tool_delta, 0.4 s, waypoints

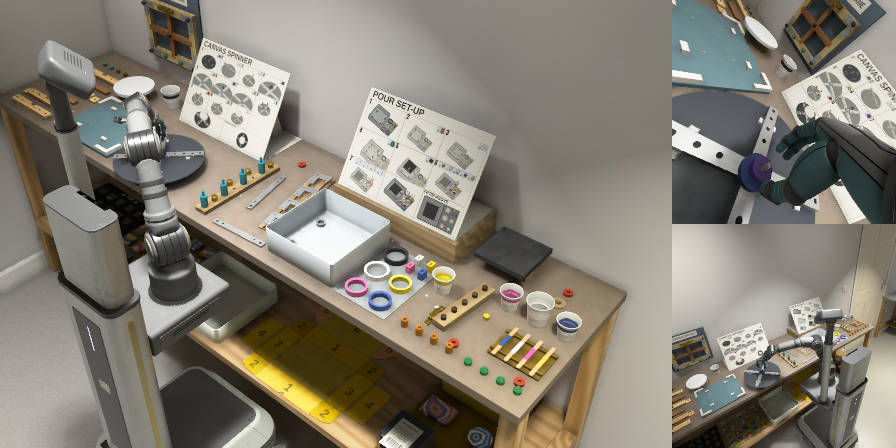R -574 1295 2118, 1 100 0, 23 0 97, 37, tips 13 15 104, 20 64 105, 6 64 105. Base. Camera 2248, 0 61 79, 100 1 0

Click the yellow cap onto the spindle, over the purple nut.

R499499499500500500499t500500500i500501500m501500500 B500428502
